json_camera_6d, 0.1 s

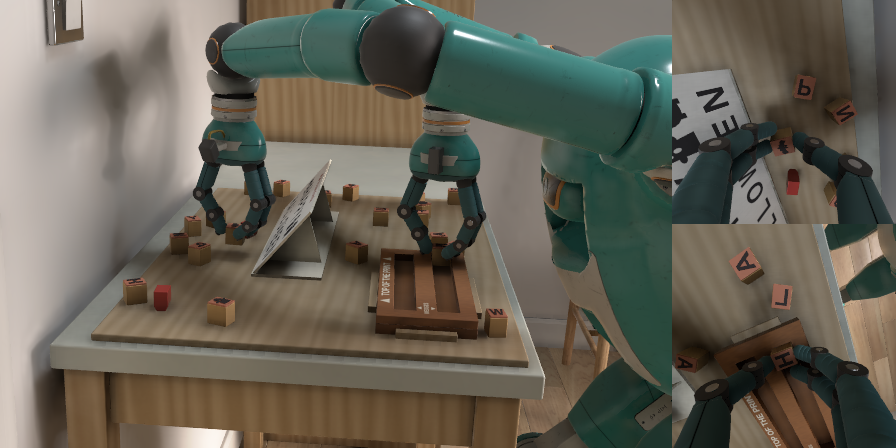R 135 26 1117, -2 96 26, 91 12 -39, 17, tips 0 -19 145, 12 18 147, -12 14 146. L -141 2 1174, -5 96 28, -92 -15 35, 17, tips 0 17 145, 12 -16 146, -12 -19 147. Base. Camera 382, 3 -96 -28
{"right": {"position": [0.135, 0.026, 1.117], "rotation": [0.404, -0.234, 0.885, 0.915, 0.121, -0.385], "gripper": 0.017, "thumb": [0.000, -0.019, 0.145], "index": [0.012, 0.018, 0.147], "middle": [-0.012, 0.014, 0.146]}, "left": {"position": [-0.141, 0.002, 1.174], "rotation": [-0.379, 0.240, -0.894, -0.924, -0.146, 0.352], "gripper": 0.017, "thumb": [0.000, 0.017, 0.145], "index": [0.012, -0.016, 0.146], "middle": [-0.012, -0.019, 0.147]}, "base": [0.000, 0.000, 0.000]}

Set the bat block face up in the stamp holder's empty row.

{"right": {"position": [0.135, 0.026, 1.117], "rotation": [0.403, -0.234, 0.885, 0.915, 0.121, -0.385], "gripper": 0.020, "thumb": [0.000, -0.021, 0.145], "index": [0.012, 0.019, 0.147], "middle": [-0.012, 0.016, 0.146]}, "left": {"position": [-0.141, 0.002, 1.174], "rotation": [-0.379, 0.240, -0.894, -0.924, -0.146, 0.352], "gripper": 0.003, "thumb": [0.000, 0.014, 0.145], "index": [0.012, -0.016, 0.145], "middle": [-0.012, -0.015, 0.146]}, "base": [0.000, 0.000, 0.000]}
